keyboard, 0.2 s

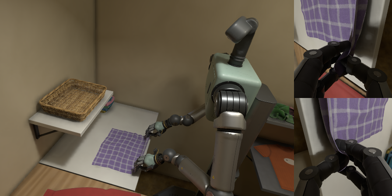R 137 970 1060, -67 73 13, -72 -69 13, 0, tips 0 -5 145, 23 -5 144, 0 9 150, -23 -7 143. L 70 968 766, -67 72 20, 68 70 -22, 0, tips 0 4 144, 23 3 145, 0 -10 148, -23 6 143. Base. Camera 1833, 7 53 84, 99 -13 0

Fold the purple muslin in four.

R> a11 r12 w5 l1 L> a12 r11 w3 l1
